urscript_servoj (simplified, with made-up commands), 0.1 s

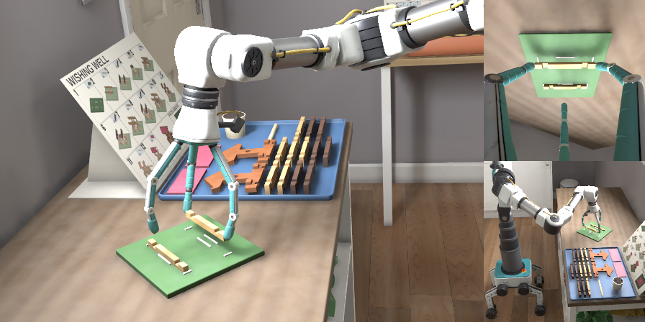R joints 66 39 -67 106 67 -86 -45, 637 -117 861, 18 18 -97, -27 95 12, 129, tips 0 -75 200, 66 39 200, -53 30 201. Torso joints 329. Base. Camera 309 850 1383, 21 -90 -38, -98 -18 -10
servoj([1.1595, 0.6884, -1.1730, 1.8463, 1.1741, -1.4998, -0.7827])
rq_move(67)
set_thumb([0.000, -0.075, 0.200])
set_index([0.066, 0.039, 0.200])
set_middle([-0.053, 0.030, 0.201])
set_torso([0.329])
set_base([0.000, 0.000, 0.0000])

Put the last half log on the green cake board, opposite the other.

servoj([1.1484, 0.6805, -1.1785, 1.8378, 1.1605, -1.4847, -0.7870])
rq_move(89)
set_thumb([0.000, -0.065, 0.201])
set_index([0.056, 0.026, 0.201])
set_base([0.000, 0.000, 0.0002])
